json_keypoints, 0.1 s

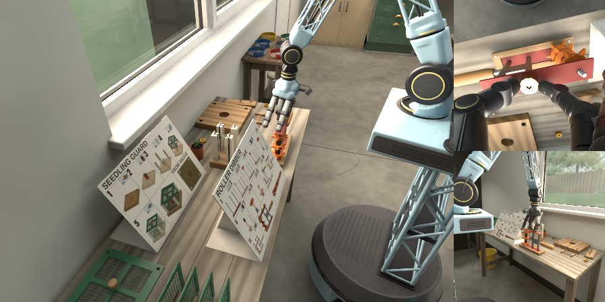R 537 60 187, 0 1 -100, 3 100 1, 26, tips 0 -26 176, 30 111 168, 0 23 178, -30 111 167. Camera 125 1133 877, 44 -66 -61, -84 -54 -3
{"arm": {"points": [536.5, 59.5, 307.3, 536.3, 37.3, 187.2, 537.8, 83.0, 187.4], "thumb": [0.0, -26.0, 175.5], "index": [30.3, 110.6, 167.9], "middle": [0.0, 22.9, 177.5], "ring": [-30.3, 111.4, 167.5]}}

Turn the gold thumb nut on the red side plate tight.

{"arm": {"points": [538.3, 59.7, 307.2, 530.7, 46.6, 187.2, 545.4, 74.0, 187.3], "thumb": [0.0, -23.8, 174.8], "index": [30.3, 110.5, 168.0], "middle": [0.0, 19.0, 176.4], "ring": [-30.3, 111.2, 167.6]}}
